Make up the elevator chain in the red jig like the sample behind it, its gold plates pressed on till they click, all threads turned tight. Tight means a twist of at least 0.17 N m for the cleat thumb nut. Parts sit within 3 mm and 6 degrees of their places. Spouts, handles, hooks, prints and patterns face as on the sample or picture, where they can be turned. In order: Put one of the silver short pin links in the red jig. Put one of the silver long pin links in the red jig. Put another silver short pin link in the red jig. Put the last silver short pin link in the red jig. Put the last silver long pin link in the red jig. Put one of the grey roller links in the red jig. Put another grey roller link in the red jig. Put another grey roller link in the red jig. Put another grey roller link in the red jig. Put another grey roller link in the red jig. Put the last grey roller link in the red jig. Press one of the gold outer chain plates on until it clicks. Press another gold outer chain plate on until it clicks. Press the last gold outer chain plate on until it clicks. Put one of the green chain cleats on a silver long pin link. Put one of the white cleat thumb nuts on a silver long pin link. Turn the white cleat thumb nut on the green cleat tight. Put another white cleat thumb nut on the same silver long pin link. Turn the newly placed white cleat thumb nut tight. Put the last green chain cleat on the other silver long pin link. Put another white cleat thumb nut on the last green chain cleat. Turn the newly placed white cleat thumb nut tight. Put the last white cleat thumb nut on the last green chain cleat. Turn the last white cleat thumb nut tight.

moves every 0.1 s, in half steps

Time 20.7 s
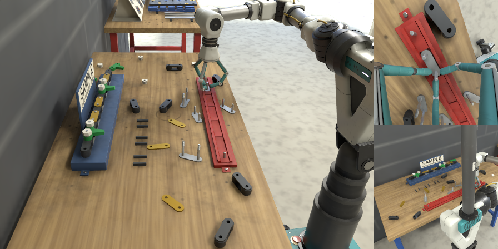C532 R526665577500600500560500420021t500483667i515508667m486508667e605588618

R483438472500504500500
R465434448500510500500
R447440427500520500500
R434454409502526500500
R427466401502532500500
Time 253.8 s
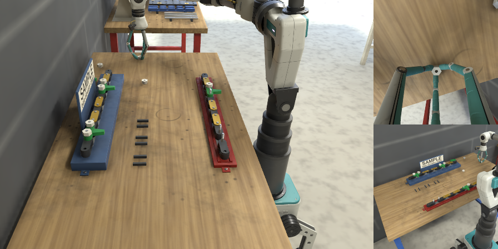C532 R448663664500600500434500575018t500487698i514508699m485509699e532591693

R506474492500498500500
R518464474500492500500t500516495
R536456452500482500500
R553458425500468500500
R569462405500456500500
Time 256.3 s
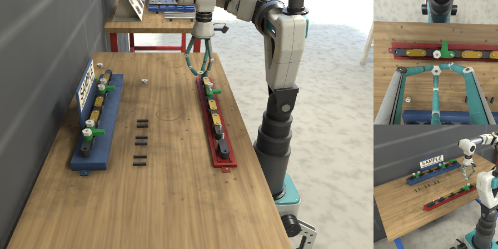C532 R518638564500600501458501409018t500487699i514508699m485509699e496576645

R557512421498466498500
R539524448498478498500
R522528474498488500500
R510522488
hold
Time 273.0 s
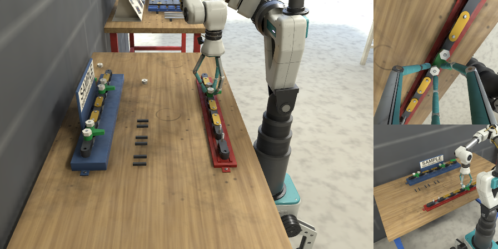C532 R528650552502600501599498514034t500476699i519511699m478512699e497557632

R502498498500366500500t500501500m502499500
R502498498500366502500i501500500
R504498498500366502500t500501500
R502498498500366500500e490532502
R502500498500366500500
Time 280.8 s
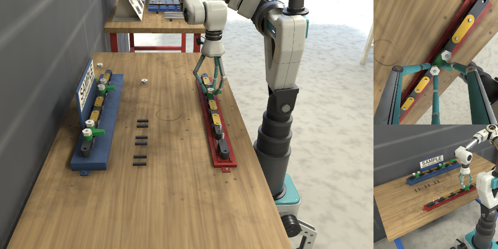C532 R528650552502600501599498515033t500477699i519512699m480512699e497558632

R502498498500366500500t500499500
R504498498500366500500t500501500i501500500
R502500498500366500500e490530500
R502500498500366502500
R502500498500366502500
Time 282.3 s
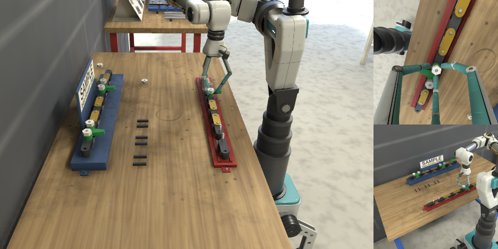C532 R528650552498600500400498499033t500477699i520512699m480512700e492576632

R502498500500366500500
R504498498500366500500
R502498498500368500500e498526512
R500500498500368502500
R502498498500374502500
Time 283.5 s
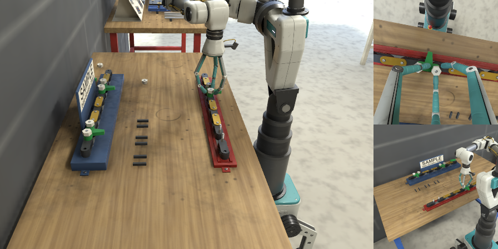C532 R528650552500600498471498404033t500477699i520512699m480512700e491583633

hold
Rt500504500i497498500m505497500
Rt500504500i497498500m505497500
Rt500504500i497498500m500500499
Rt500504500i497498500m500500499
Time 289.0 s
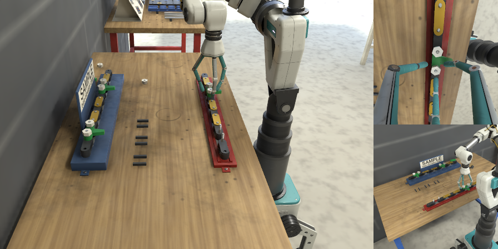C532 R528651551502600499592498462049t500469700i527515699m473516699e499554632

R496468502
R476454516
R448452537500498502500
R421462559500496500500
R403474573502494500500
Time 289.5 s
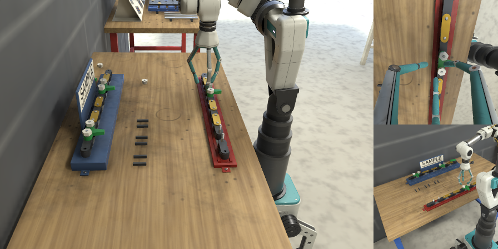C532 R520643556501600499593498463049t500469700i527515699m473516699e502553642

R393484579502494500500e533526604
R389492581502494502500
R389494581502494504500
R389496581502492504500
R389498581502492502500
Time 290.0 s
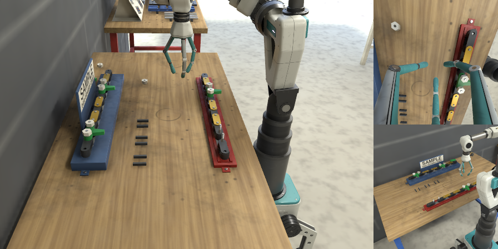C532 R497641573501600499595499467049t500469700i527515699m473516699e508559661

R387500581502494502500
R393502577502494502500
R399504573
R419510559502496502500e512518526
R444518541e506516516
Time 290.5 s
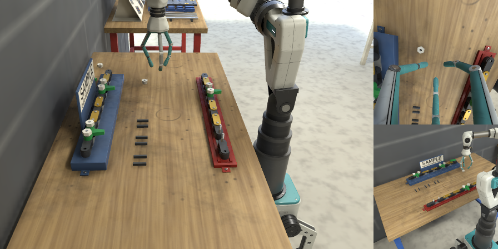C532 R474642590501600500596499471049t500469700i527515699m473516699e512565670

R470516522e504512512
R488510508e502506506
hold
hold
R502498498500500502500
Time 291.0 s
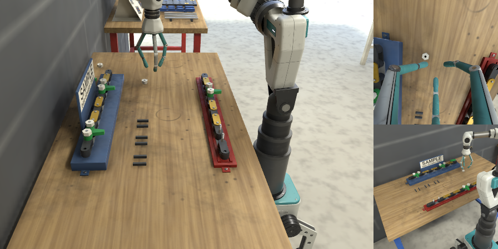C532 R470645593501600500596500472049t500469700i527515699m473516699e512566670

hold
B501501503
B508507514
B517516530
B523523540
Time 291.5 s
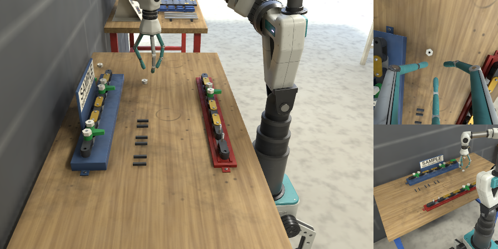C532 R468644589500600499597500475049t500469700i527515699m473516699e505566663

B521522537
B513513523
hold
hold
hold
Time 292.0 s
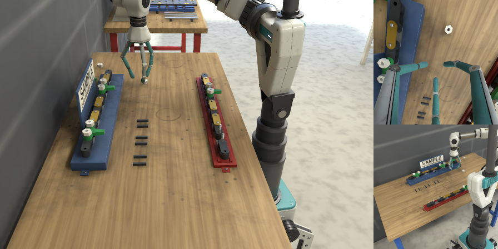C532 R460644567500600500599500483049t500469700i527515699m473516699e493566650

hold
hold
hold
hold
hold
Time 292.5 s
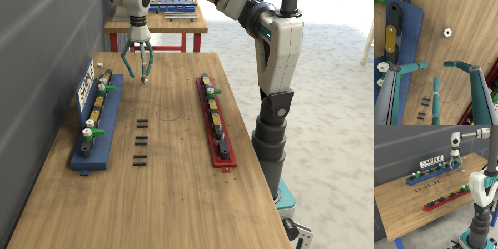C532 R459645568500600500599500483049t500469700i527515699m473516699e492566650

hold
hold
R500496500t500501500
R491488505t500503500i498499500m502498500
R479478512500500502500t500508498i490495498m510494498
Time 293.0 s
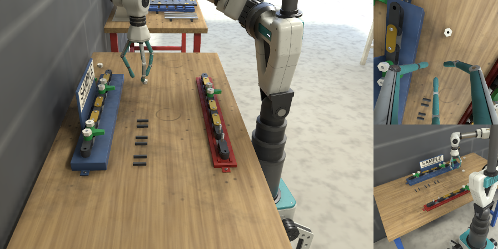C532 R459644568500600500599500483048t500470700i527515699m473515699e492566650

R451476529500500504500t500502500i498499500m502499500
R423480544499500508500t500498501
R399488558501500510500t500496501
R387494564501500512500
R380498566501500512500
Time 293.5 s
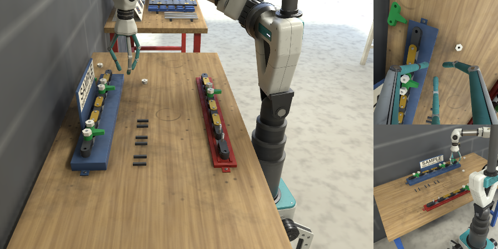C532 R442641577495600500598505483044t500471700i524514699m476514699e494567653

R380500568499500512500m499500500e498512502
R380500568501500514500
R380502570501500514500
R380506568501500514500
R382516566501500514500
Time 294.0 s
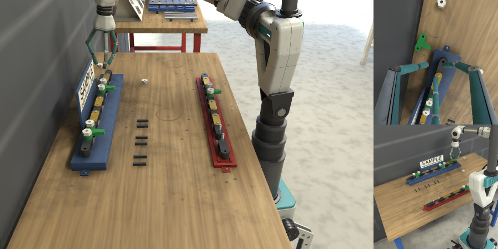C532 R416642592487599499598512483044t500471700i524514699m475514699e492570652

R393536559501500514500
R410556551501500512500
R440564534501500510500
R470562519499500508500
R491544507
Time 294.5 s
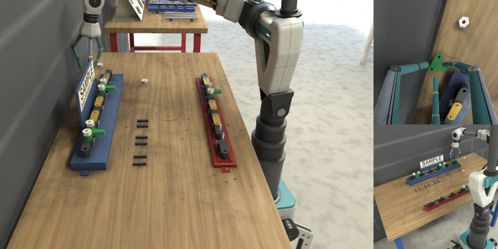C532 R398653601480598499597519483043t500472700i524514699m475514699e489576649

R498530502
hold
hold
R500502498
Rt500498500
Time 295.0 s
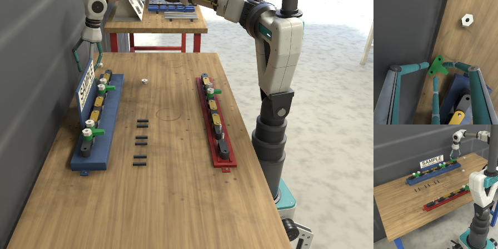C532 R397656602478597498596522483044t500472700i524514699m475514699e490578650

hold
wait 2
R500512498
R500522496
R500532496
R498532496502498496500
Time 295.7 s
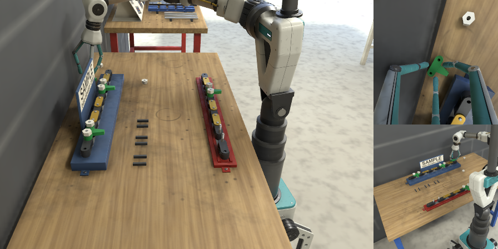C532 R397659602477597498596522483044t500471700i524514699m475514699e489580650

R498528498
R500522498
R500514498t500498499
hold
Ri501501501
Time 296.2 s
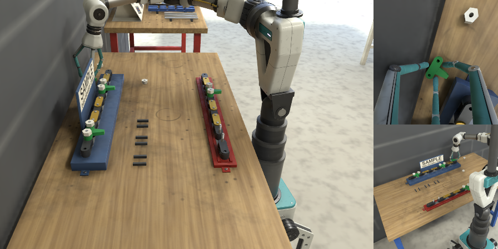C532 R397663602476597499596523484043t500472699i524513698m475514699e489581650

hold
Rt500497501
Ri502502502
Rt500503500i497499501m504498500
Rt500505500
Rt500505500m504498500
Rt500504500i497498500m504498500
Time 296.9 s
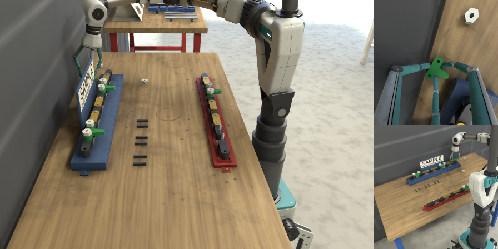C532 R397663602477597499596522484035t500477699i521512699m479512699e489581649

Rt500504500i497499501m504498500
Rt500499500i497499501m504498500
Rt500499500m499500500
Ri497499501
R502504496498500498500t500508498i493497498m509495497
Rt500516495i483491494m519489493
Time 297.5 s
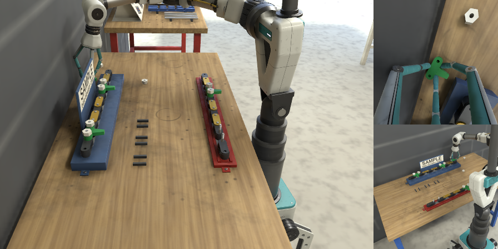C532 R397663602478598499596521484031t500478699i519510699m481511699e488581649

Rt500522492i475487490m526484489
Rt500521493i478486491m522484491
R502496498t500519494i479485491
R504488498i478487491m523486490
R504466496e499482494
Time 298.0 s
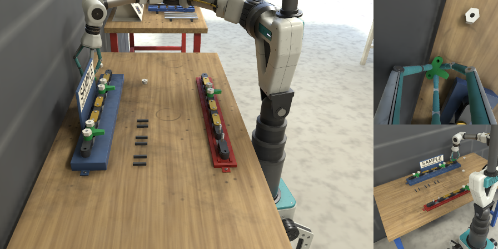C532 R397663602478598499596521484023t500483697i516509698m485510698e489581649

R505438494
R516410486500498498500
R531394471500496496500
R553400453
R575416436500496496500
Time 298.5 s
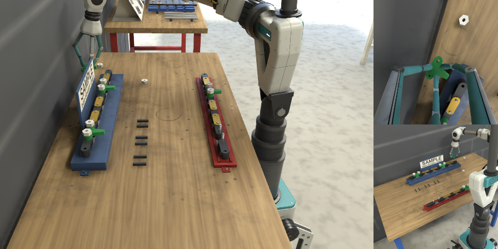C532 R401647598480598498597520485023t500483697i516509698m485510698e490573649

R593440421501496494500
R602464412501496494500
R604480406501496494500
R607488405501494494500e499482490
R609490405501494494500e496482483
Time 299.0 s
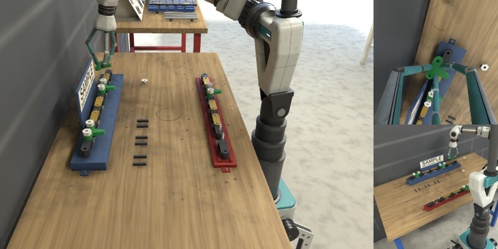C532 R419639582482598498598517488023t500483697i516509698m485510698e492567649

R609490405501494494500e494480479
R608494407501496494500
R606492407501496494500
R607490405501496494500
R609492405501494494500
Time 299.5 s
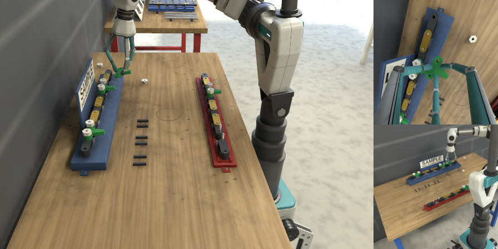C532 R443637561486599499599514492023t500483697i516509698m485510698e489562643

R609492405501494494500
R608492407501494494500e484478444
R606492407501496494500e484476440
R606492407501496494500e483478430
R607492405501496494500e484480426
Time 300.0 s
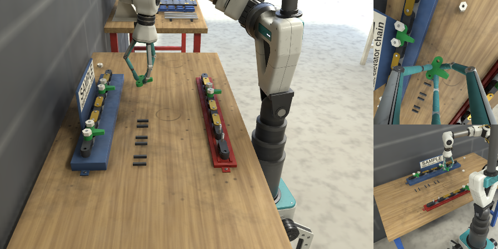C532 R466636541490599499599510495023t500483697i516509698m485510698e486557629

R609492405501494494500e484484420
R609492405e487484414
R609492405500494496500e492480409
R607492405500494496500
R607492405501494494500
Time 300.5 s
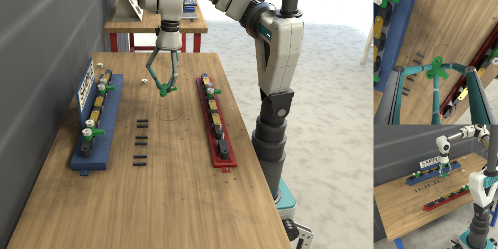C532 R488635521493600499600507499023t500483697i516509698m485510698e484552609

R606494407501496494500
R606494407499496494500
R608492407498496496500
R608492407500494496500
R609494405500494496500
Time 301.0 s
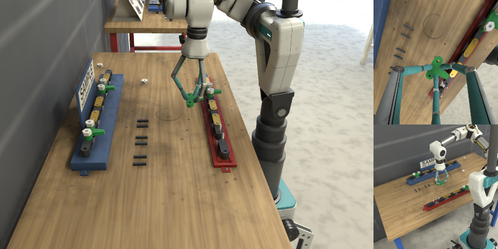C532 R510634502496600499600504503023t500483697i516509698m485510698e486549586

R607498405501494494500
R604508408
R595522418500498496500
R577536436500498498500
R551546459
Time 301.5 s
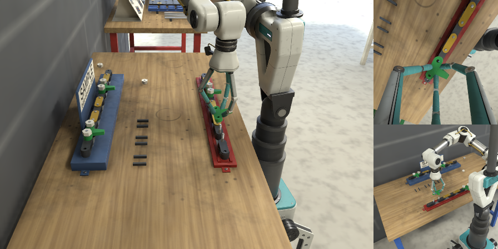C532 R531637484499600501600501505023t500483697i516509698m485510698e493550563

R524544478
R509534493
R504518498
R502508500
hold
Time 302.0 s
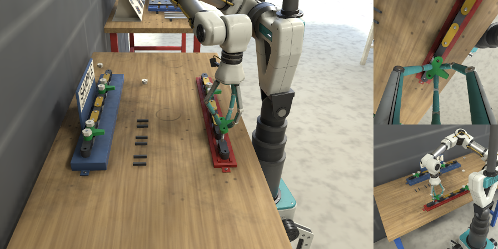C532 R534643481499600500600501506023t500483697i516509698m485510698e494553558

hold
hold
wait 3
R498490500
R488486499
R464494498
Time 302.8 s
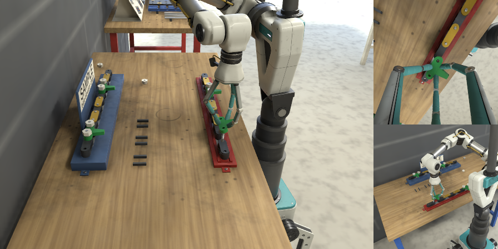C532 R533643481500600500600500506023t500483697i516509698m485510698e493553559

R440510498
R412530497
R396544497
R392552497
R400558497
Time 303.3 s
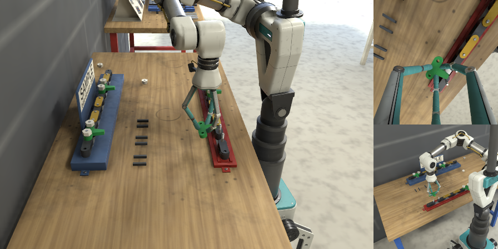C532 R515648481500600500600500506023t500483697i516509698m485510698e488559564

R424554498
R450548499
R476536499
R492524499
R500514498
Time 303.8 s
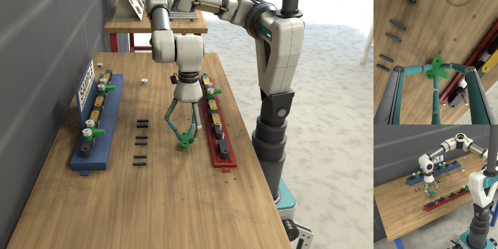C532 R504658481500600500600500506023t500483697i516509698m485510698e485566565

hold
hold
hold
R502504500
R502510498e500502500
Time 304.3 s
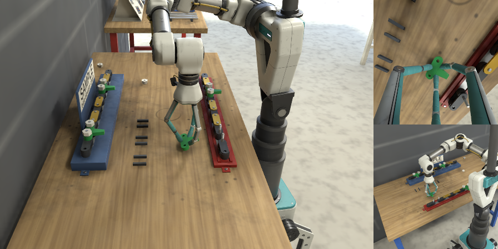C532 R504659480499600500600501506023t500483697i516509698m485510698e485566565

R502514498
R502516498
R502512498
R502510500
R502506500
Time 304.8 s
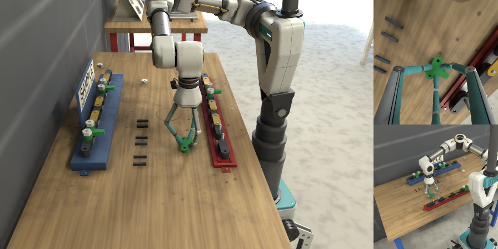C532 R504662480499600500600501506023t500483697i516509698m485510698e485567564

hold
hold
R502498498500500500500
hold
hold
hold
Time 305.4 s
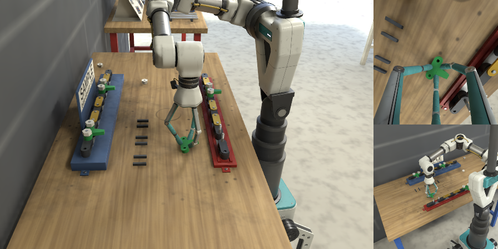C532 R504662480499600499600501506023t500483697i516509698m485510698e485567565

R502500498t500515495i480488492m521487491
Rt500505498i490494496m510493496
Rt500492501i504502500m495501500
Rt500486502i511506501m488506501
Rt500485503i512508502m487507502
Rt500489502
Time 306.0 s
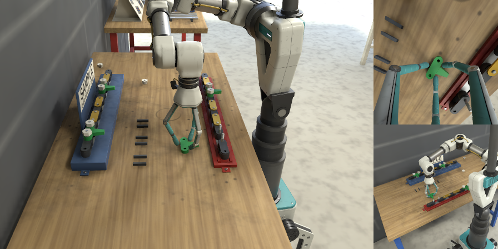C532 R504662480499600499600501506046t500470699i525514699m475514699e485567565

Rt500498501i502502501m497501501
Rt500502500
R502494500i499499500m501500500
R502480500
R502468500502498498500
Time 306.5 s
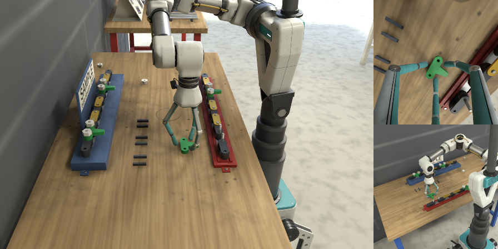C532 R504661480499600500600501506050t500468700i527516700m472516700e485566565

R502462498502496498500
R502468498500494500500
R500482498
R502496500
hold
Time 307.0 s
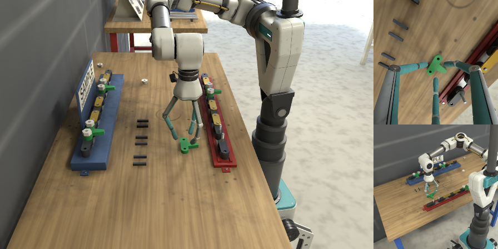C532 R504656480500600500600500508050t500469700i527516700m473516700e486564566

hold
R502500498
hold
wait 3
R502510498500502500500
R504522498
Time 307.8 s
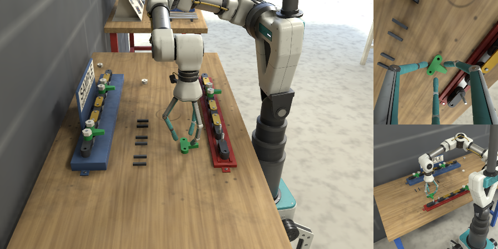C532 R504657480500600500600500508050t500469700i527516700m473516700e486564565

R504532498
R504532498
R502526498
R502518498
hold
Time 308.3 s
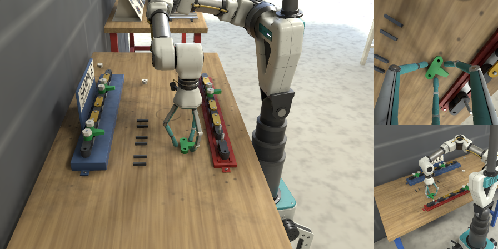C532 R504663480500600500600500508050t500469700i527516700m473516700e485568564

R502504500
hold
hold
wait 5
Rt500506500i495497500m505497500
hold
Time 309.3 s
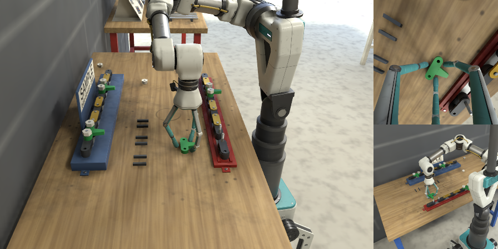C532 R504664480500600500600500508044t500472700i525514700m475515700e485568564

Rt500506500i495497500m505497500
Rt500506500i495497500m505497500
Rt500506500i495497500m505497500
Rt500506500i495497500m505497500
R502500500t500501500i499499500m505497500
Rt500506498i495497498m505497498
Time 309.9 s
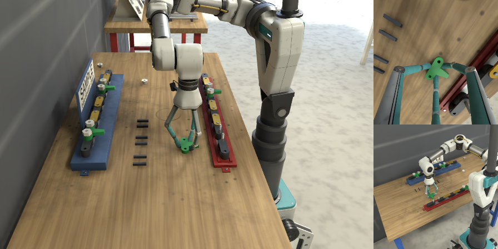C532 R504663480500600500600500508031t500478701i519512700m481511700e485568564

Rt500514495i485491494m514491494
Rt500521492i476485490m523486490
R502494498t500523492i475483489m525483489
R504484498i477482490
R514472499m522482490
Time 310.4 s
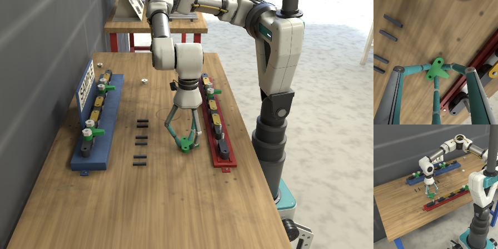C532 R505662480500600500600500508026t500480699i516512699m485512699e485568565

R528458501
R548446501500502500500
R566434501
R582430501i478481490m522482490
R594426502
